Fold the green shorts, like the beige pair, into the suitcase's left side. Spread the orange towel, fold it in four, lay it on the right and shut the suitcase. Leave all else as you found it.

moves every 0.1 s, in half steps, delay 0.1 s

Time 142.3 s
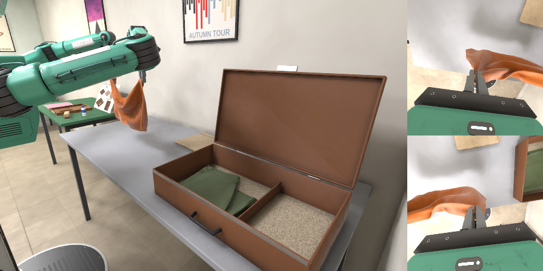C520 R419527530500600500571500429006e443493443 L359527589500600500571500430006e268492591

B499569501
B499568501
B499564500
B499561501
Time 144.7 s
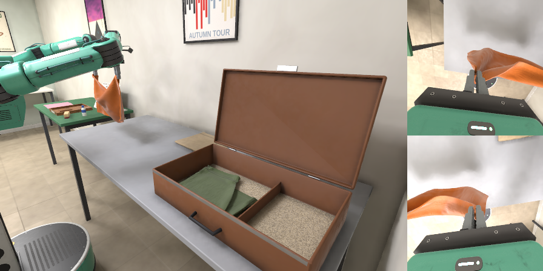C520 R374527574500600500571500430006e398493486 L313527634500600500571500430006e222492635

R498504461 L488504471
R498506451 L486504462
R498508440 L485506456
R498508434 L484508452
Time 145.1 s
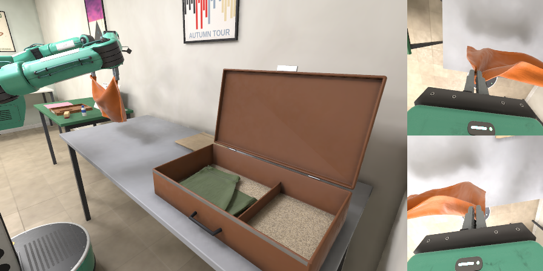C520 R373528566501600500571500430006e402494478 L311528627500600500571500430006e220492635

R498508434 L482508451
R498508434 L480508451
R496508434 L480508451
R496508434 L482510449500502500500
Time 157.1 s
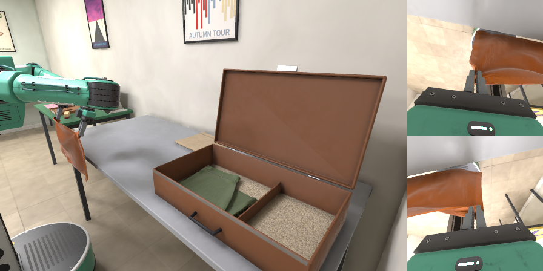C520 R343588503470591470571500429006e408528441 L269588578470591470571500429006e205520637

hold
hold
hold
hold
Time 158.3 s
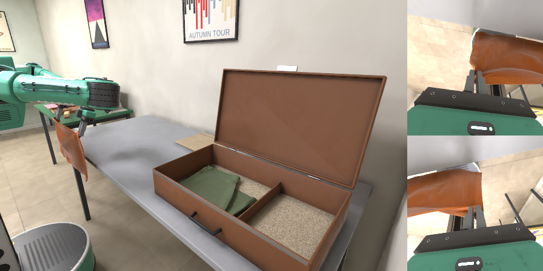C520 R343588503470591470571500429006e408528441 L269588578470591470571500429006e205520637

hold
hold
hold
hold
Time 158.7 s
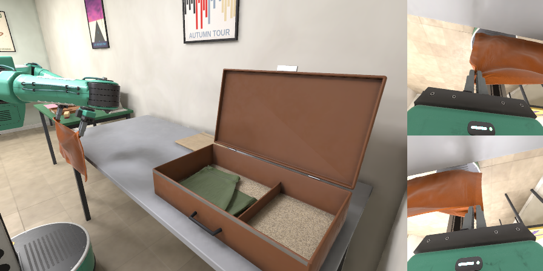C520 R343588503470591470571500429006e408528441 L269588578470591470571500429006e205520637

hold
hold
hold
hold
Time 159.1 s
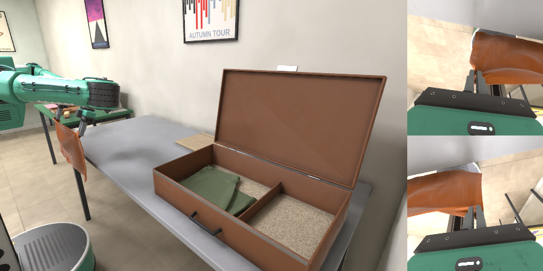C520 R343588503470591470571500429006e408528441 L269588578470591470571500429006e205520637

hold
hold
hold
hold
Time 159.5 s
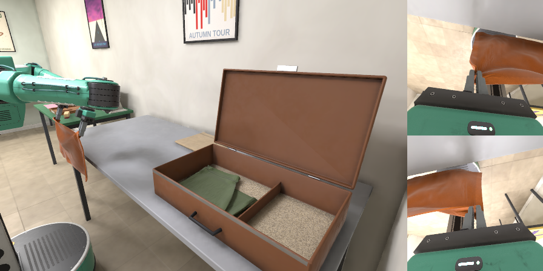C520 R343588503470591470571500429006e408528441 L269588578470591470571500429006e205520637

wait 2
R502510500 L502508502
R505522503e501502504 L503520505
R509532508 L509532508
R512540513500500498500 L514540511e516512503
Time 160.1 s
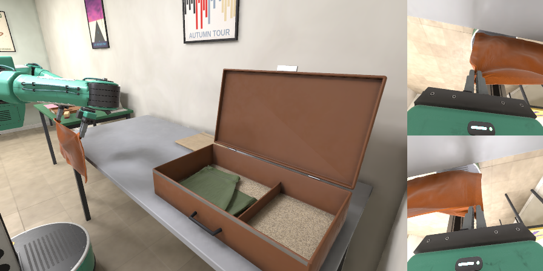C520 R344591503470591470571500429006e408528442 L269591579470591470571500429006e207522637

R517546518 L517546516502500498500e520514502
R521548519 L520548521e520516502
R522546521502500498500 L522546521
R524542523 L524542523500500498500
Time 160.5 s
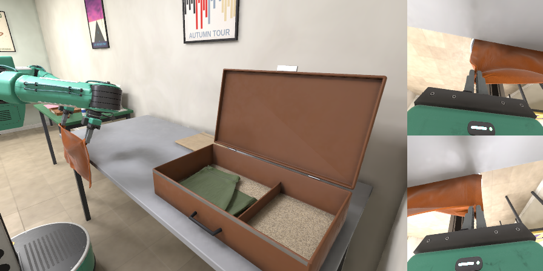C520 R349601508470591470570500429006e408532445 L274601583470591471571501429006e211525638

R525538526502500498500 L525538526503500497500
R529534529503500497500 L529534529
R532532531505500495500 L532532531503500497500
R536530534 L538530535505500495500
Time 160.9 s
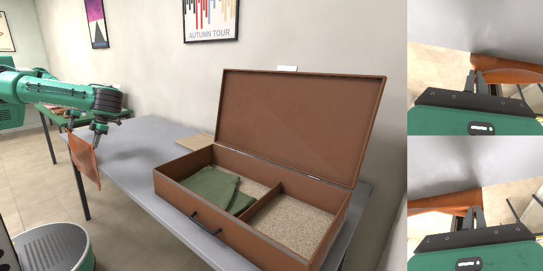C520 R354609513472592472570500429006e408535447 L279608588471592472571500429006e214528638

R539526539505500497500 L539526537505500495500
R539524539505500495500 L539524539505500495500
R539520539503500495500 L539520539e531502500
R541516539503500495500 L541516539503500497500
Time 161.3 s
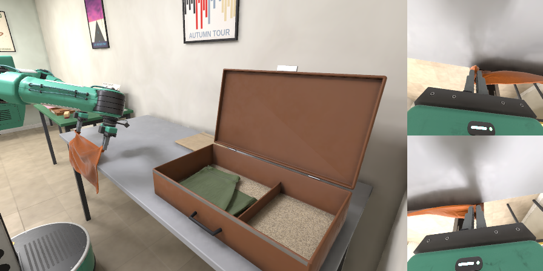C520 R363615522474593475571500429006e407538453 L288615597474593475571500429006e221530638

R541512539505500495500 L541512539505500495500
R539510539 L541508539505500495500
R539508539505500497500 L541506539505500495500
R540506541505500495500 L541506539
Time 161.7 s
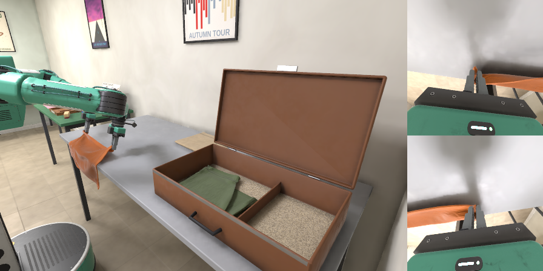C520 R372618531477594477571500429006e407539458 L297618606477595477571500429006e227531638

R542506542 L540506541503500497500
R540506541503500497500 L542506542505500495500
R542506542503500495500e496494536 L542506542505500495500
R540504541505500495500e495498534 L543504540505500497500
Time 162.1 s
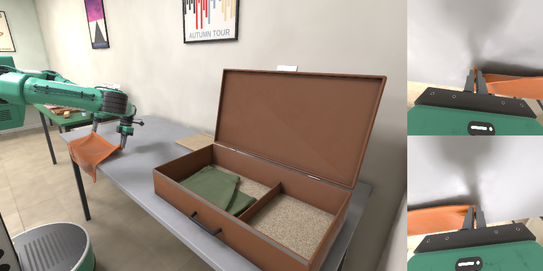C520 R380620539479595479571500429006e406540463 L305620614479596479571500429006e231532637

R542502542505500495500e493504533 L540504541505500497500
R541504539e492502537 L541504539505500495500
R541504539503500497500e492502539 L541504539
R540504541505500495500 L541504539503500497500
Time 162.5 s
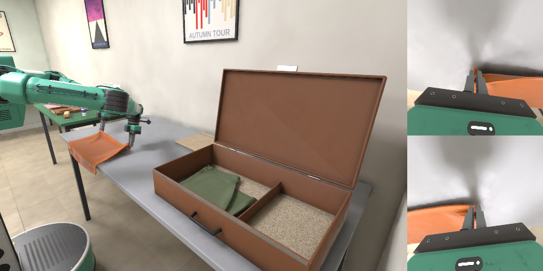C520 R390621549481597482571500429006e405539472 L315621624482597482571500429006e240533636

R542504542505500495500 L542504542505500495500
R543504540505500495500 L540502541505500495500
R540502541 L543502540505502495500
R540504541503500497500 L541504539
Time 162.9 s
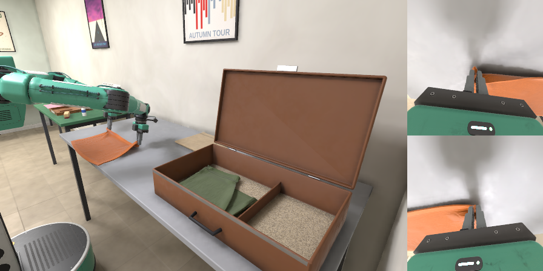C520 R400623559484598485570500429006e402540480 L324622634484598485571500429006e248535633

R538506541503500495500 L541506539503500497500
R539508539 L539508539503500497500
R534506534503500497500 L536508534505500497500
R529506527 L529508529
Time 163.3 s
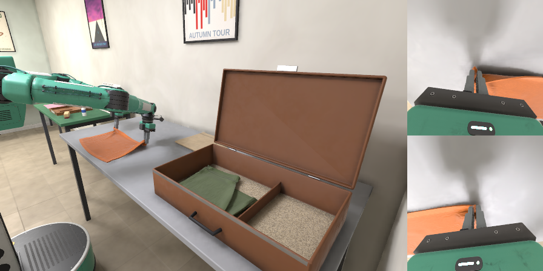C520 R408624567486598486570500429006e398542489 L333624642486598486570500429006e257538630

R523506519502500498500 L520506521
R513506515502500498500 L514504513502500498500
L507500506
R500498500
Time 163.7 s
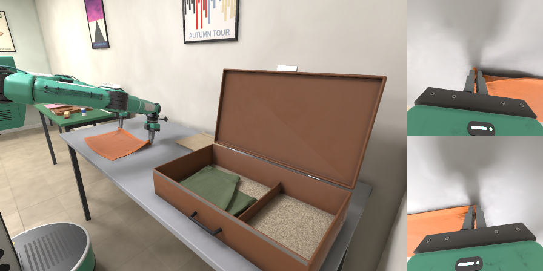C520 R413626572487598488570500429006e396543493 L338626647487598488571500429006e261539628

hold
hold
R498498498500500500516 L498498500500500500516
hold
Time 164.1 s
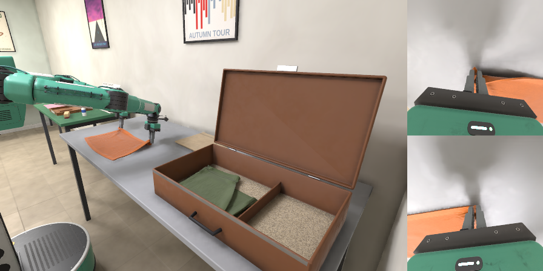C520 R413626572487598488570500429006e396543493 L338626647487598488571501429006e261539628

hold
hold
R498498498500500498522 L498498500500500498519
R509494498503500497500 L500496510503500497500
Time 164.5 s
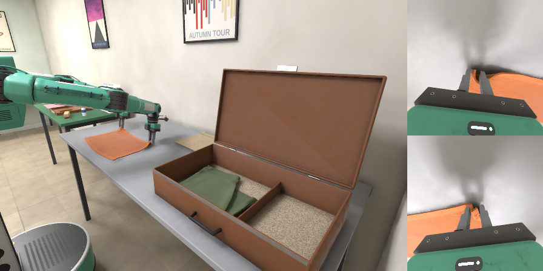C520 R413626572487598488570500429032e396543493 L338626647487598488571500429032e261539628

R517486497507498495500 L504490521505500495504
R516470501507492495500 L508474522505506495500
R509454504507484495500 L509458514504514493500
R507440506507480495500 L508442510504520491500e500466508
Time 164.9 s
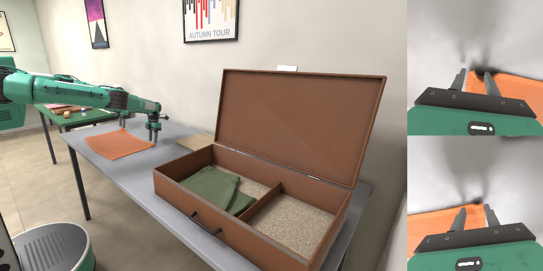C520 R416623572490599491572501431044e398541491 L339624651490599491569500428045e261538628

R503436503507478495500 L507434508506522493500e496462507
R502442502507476497503 L503438505503524495500
R500456500504474499500 L500454500501526496500
R498464500502474498500 L500464498501526496500
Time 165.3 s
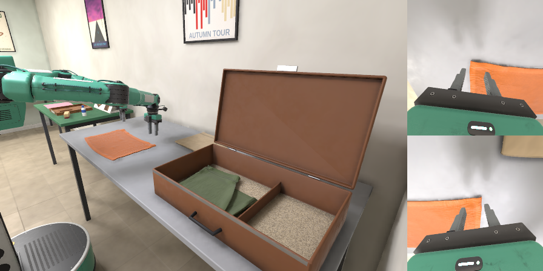C520 R417611573495600495583501444047e401535487 L341611653494600495557499418045e258530631

R498468498502476500500 L500466500500524498500
R498466498502476500500 L498466498500524498500
R498466500502476500500 L498466498500526498500
R498468500502474500500 L498466498500526498500
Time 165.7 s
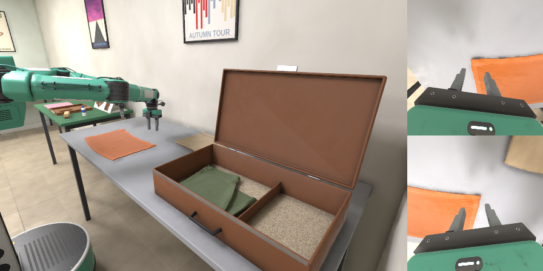C520 R417603573496600496593502462047e402530485 L341603653496600496538498408045e255526632

R496470499502474500500 L499468496500526500500
R496470499500476498500 L499472496500524500500
R497472497500476498500 L499472496500524498500
R497474497502474500500 L497472495500526498500
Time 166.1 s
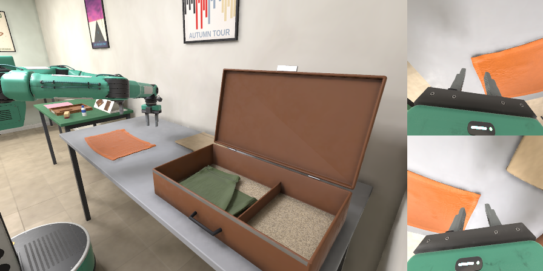C520 R417597573498600496598502480047e403527484 L341597652496600497520498402045e254523632

R496474499502474500500 L497474495500526498500
R496474499502476500500 L497474495500524498500
R497476497502476500500 L497476495500524498500
R495478497502474500500 L497478493500526498500
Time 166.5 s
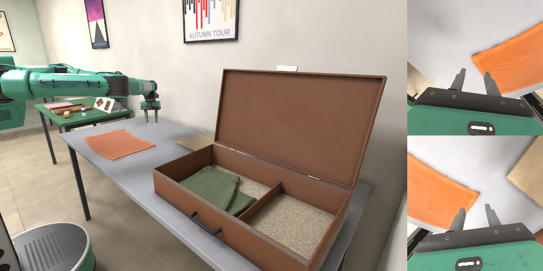C520 R416592573498600497600502499047e403525483 L341592652497600498501499400045e253520633

R494480499500474498500 L498480491500526498500
R494482499500476498500 L496480491500526500500
R492482498502476500500 L495482493500524500500
R493482496502474500500 L496484491500524498500
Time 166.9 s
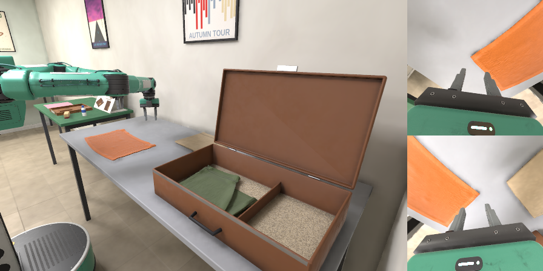C520 R415588573499600497598501518047e403523482 L341588650497600499481499402045e251518634

R493484496502474500500 L494484491500526498500
R491488496502476500500 L494486491500526498500
R491490496502476500500 L494488489500526498500
R491490496502476500500 L493490486500524498500
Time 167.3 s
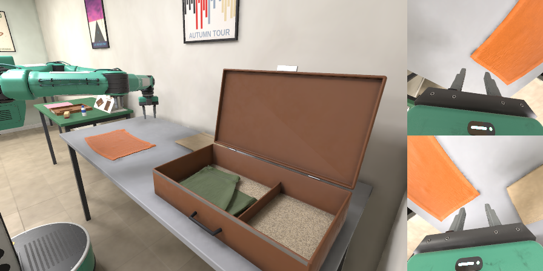C520 R414585573499600499593501536047e404522481 L340585649499600500463500407045e249517634

R489492494502476500500 L493492486500524500500
R489494494500478500500 L493494486500522500500
R491496496500480498500 L492496488498518500500
R493498496500486498500 L494498491498514498500
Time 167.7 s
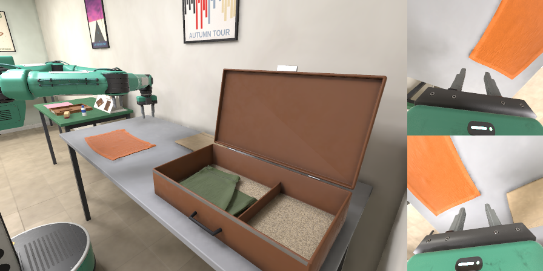C520 R412584572500600500585500552047e404521480 L339584646499600500448500415045e247517635

R495498497502490500500 L493498492500510498500
hold
hold
hold
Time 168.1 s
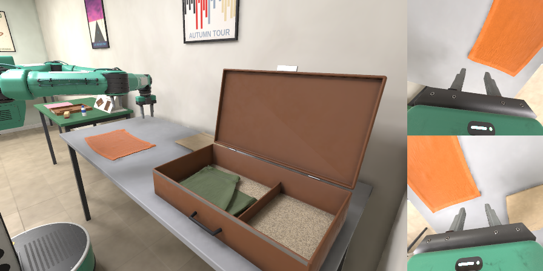C520 R411584572500600501582500557047e405522479 L338584645500600500443500418045e246517635

R488500487500498500500 L488500489500502500500
R477500473 L474502480500504500500e481494504
R464502458500496498500 L459506471500506500500
R456506448500494498500e510494461 L449508461502508498500
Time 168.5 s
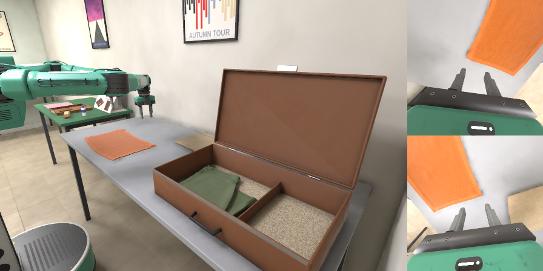C520 R408585568500600501581500558047e406522474 L334585643500600500441500419045e241516636

R451512443500492498500 L442514457502510498500
R447516440500490500500 L440518457500510500500
R448522438500490500500 L440522455500510500500
R451526441500492500497 L442526455500510498500
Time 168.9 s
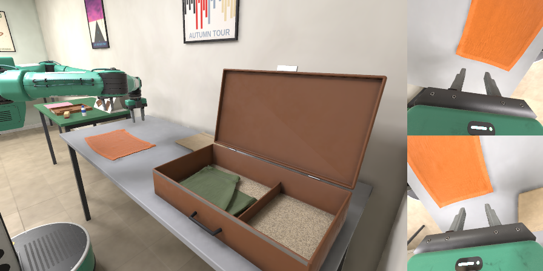C520 R398588556501600501577498564047e408522463 L322588634501600501435502424045e229517638

R453528443500492498497 L444530457500510498500
R452532445500490498500 L446534458502512500500e463508502
R454534447502490500500 L449536461502512500500e471506502
R457536450502492500500 L453536461500510500500
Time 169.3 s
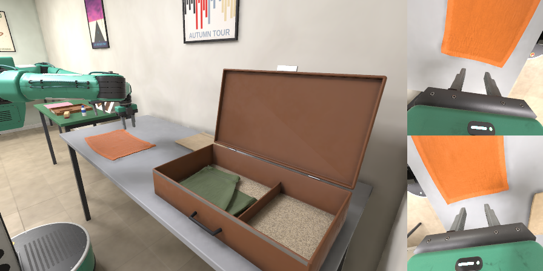C520 R388595544503600502573497569044e409524453 L311595624502600503429503429045e220519638

R459540452500492498500 L455538462500510500500
R461540453500490498500 L457538464500510498500
R462540455500490498500 L456542466500510498500
R462542457500492500500 L458542467502508498500
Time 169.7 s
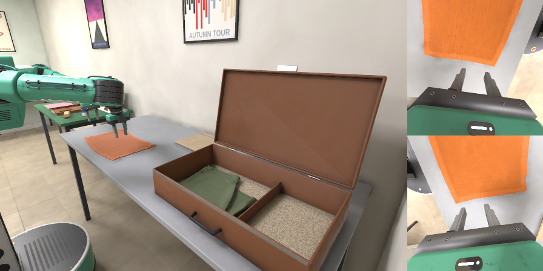C520 R380602535504600503568495573044e409527449 L303603618503600503425504434045e215522638

R466548460500496500500 L462548469
R469554463 L467552473500502500500
R474554470 L470552475
R478548477 L476546479
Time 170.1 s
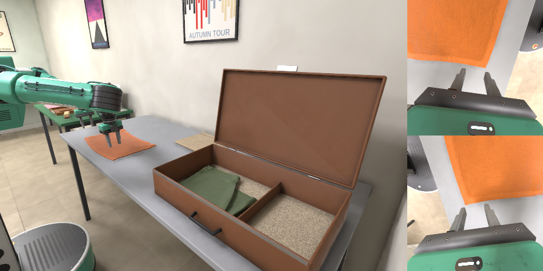C520 R373613527504600503566495575044e408533444 L294613611504600504422505437045e210527638

R483538482 L483536484
R489528485 L488526489e506508499
R495512493 L493512494
hold
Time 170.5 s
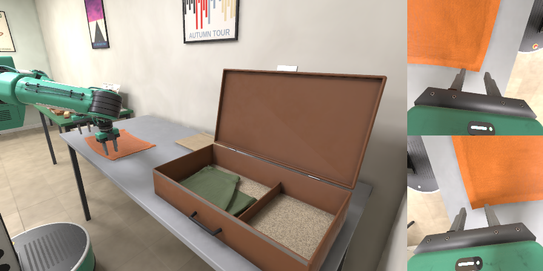C520 R369622523504600503566495575044e407538443 L290622608504600504422505437045e209531637

L498498498
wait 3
R498504500 L500504498
R498508500 L500508500
R498514500 L500514500
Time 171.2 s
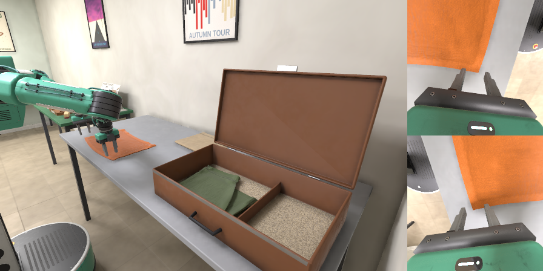C520 R369623523504600503566495575044e407538443 L291623608504600504422505437045e210531637

R500516500e500502508 L500516498
R500520500 L502520498
R500522502 L504522501
R498522500 L502520498
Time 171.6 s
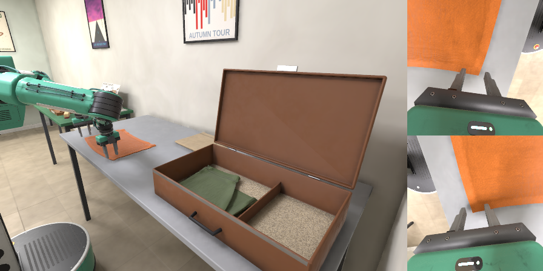C520 R369627523504600503566495575044e407540445 L291627608503600504422505437045e211534637

R498518500 L500516498
R498512500 L500512498
R500508500 L500508500
L500504500
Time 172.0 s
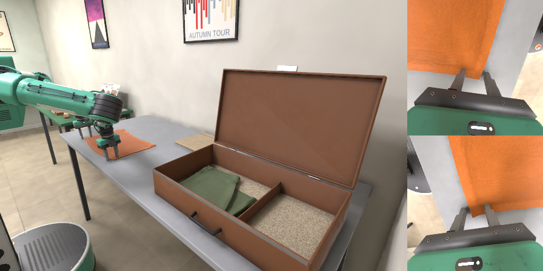C520 R369630524504600503566495575044e406541446 L292630608504600504422505437045e212535637

R500502500500500500495 L500502500500500500494
hold
R502502502500500500491 L502500500500500500495
L502500500
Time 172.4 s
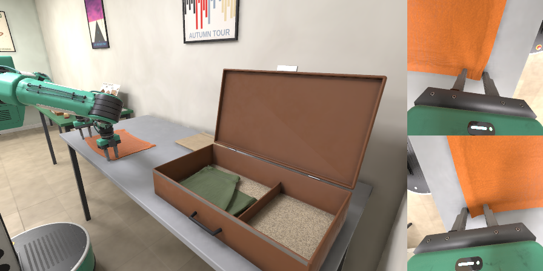C520 R370631524504600503566495575039e406541446 L292631608504600504422505437039e213535637

R502502500500500502495 L502500500500500500495
R502502502 L504500501
R502502502500500500495 L503500503500500502495
R503502503
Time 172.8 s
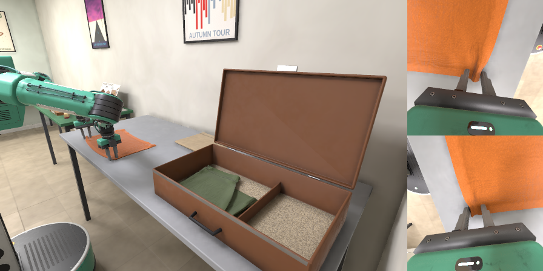C520 R370630525504600504566495575024e406541446 L293631608504600504422505437024e213535637

R502502502500500500495 L502500500500500500495
R502502502 L502500500
R502502502498500502495 L502500502500500500495
L503500503
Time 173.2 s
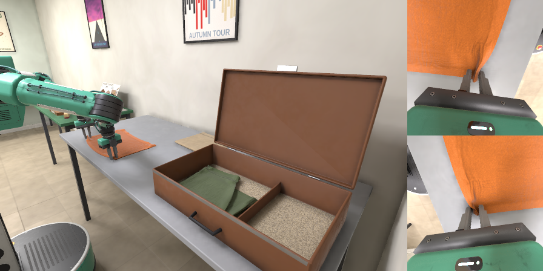C520 R371630525504600504566494575014e407541446 L293631609504600504422505437014e214535637

R502502502500500500493 L504500501500500500493
R502504502500500500493 L502500500500500500493
R502504500 L502500500
hold
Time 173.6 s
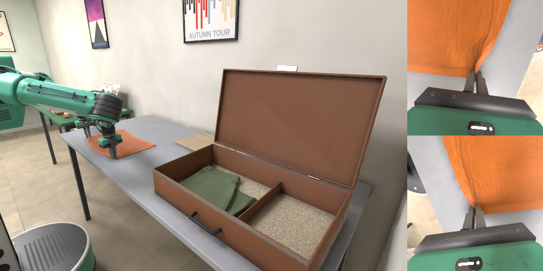C520 R371630526504600503566495575005e407541447 L294631609504600504422505437006e214535637

R502504500
L500500500500500500490
hold
hold
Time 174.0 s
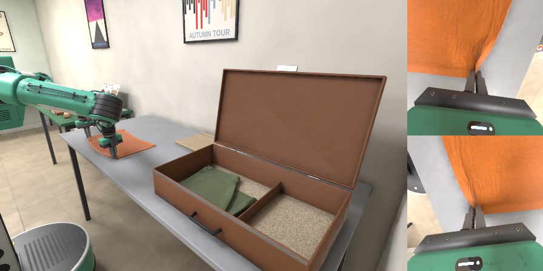C520 R371630526504600503566495575005e407541447 L294631610504600504422505437004e214535637

hold
R502496500 L500492500
R504486501 L500484502500498502500
R507474504 L503474507
R509464504500502502500 L504464509498498502500
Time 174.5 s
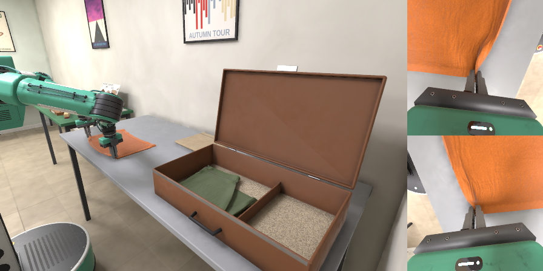C520 R372629527504600503566495575005e407540447 L294629610503600504423505437004e214534637

R511458506 L508460512498496500500
R514458511498502502500 L509460514498496502500
R517460514 L513460515497496503500
R519462516495502503500 L517462518497496503500e516476503
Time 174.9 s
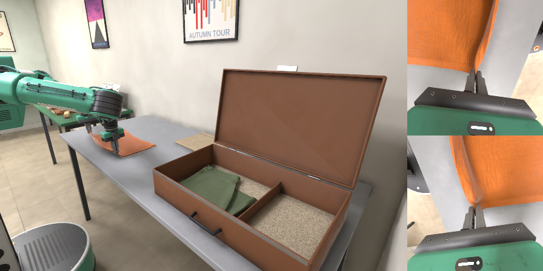C520 R375620529502600502567497574005e408536447 L297620613502600502424503435004e214530638

R522464521495502505500 L520466521497496503500
R524466523495502505500 L522466523495496505500
R526470524495502503500e503480523 L524470523495498505500
R527472526495500503500 L525472526495498505500
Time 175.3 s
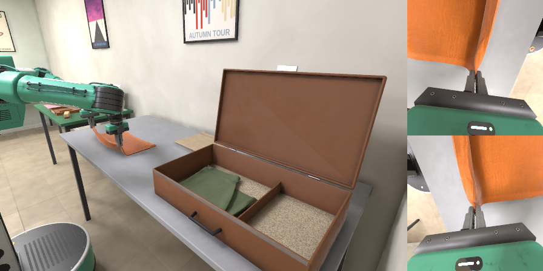C520 R380613533499600498568502573005e408532450 L301613618499600499426498433004e217526638

R527476526495500505500 L527478526495496505500
R527482526494502507500 L527480526494496507500
R529484527494504507500 L527484526494498507500
R531486529492504507500 L529486529494498507500
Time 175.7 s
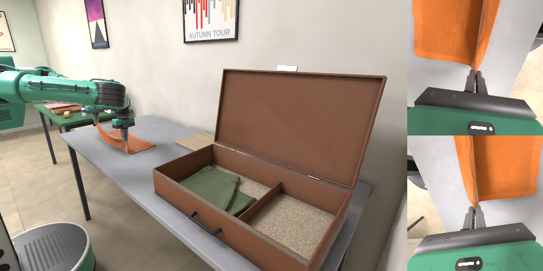C520 R386608539495600494569508572004e408530456 L307609624495600494427492432004e223525638

R531488529492502507500 L531488529494496509500
R530490531492502507500 L531490529494496509500
R529494529492504507500 L529494527492498509500
R529498529492504507500 L527498526492498509500
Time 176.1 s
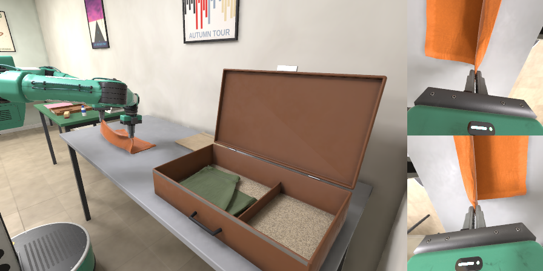C520 R393606546489599489569516570004e407530464 L314607631489599489430484431004e232526638

R529506527492502507500 L528506524492496509500
R527512526492500509500 L528512524494496509500
R525520526490500508500 L528520524494498509500
R525524526491502506500 L528524522492498509500
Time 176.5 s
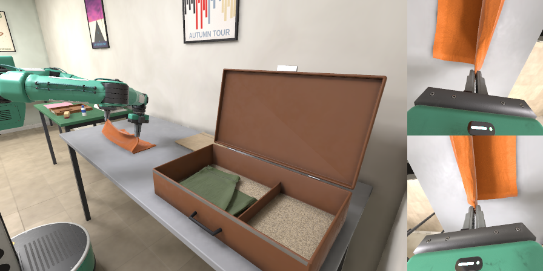C520 R400608552483597483569524568004e405533473 L320609636482597483433476430004e243529635

R524528523492502507500 L526526522492498509500
R522528521492502509500 L524526521494496509500
R522528521492502507500 L521528519494496509500
R520528521493500505500 L521528517494498507500
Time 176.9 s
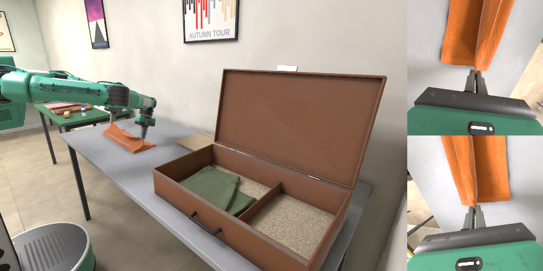C520 R405615558476594477568533565004e401537484 L326615642477594477436467431004e255534631

R518530520493500505500 L521530517494498507500
R516532520495502505500 L521532515496498507500
R513530515495502505500 L516530512496498507500
R510526512495500503500 L512526509497498505500
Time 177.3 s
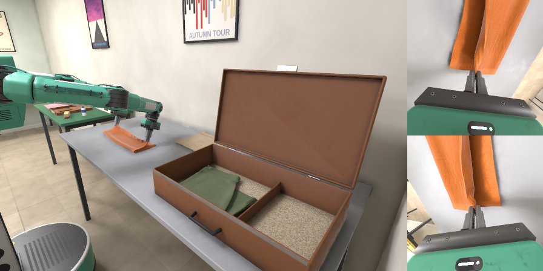C520 R409621562473592473567539563004e397541492 L330621645473592473438461431004e264539626

R506518509498500502500 L507518506497498503500
R503514505498500502500 L503512503
R502506500 L502504500500500502500
R498500500
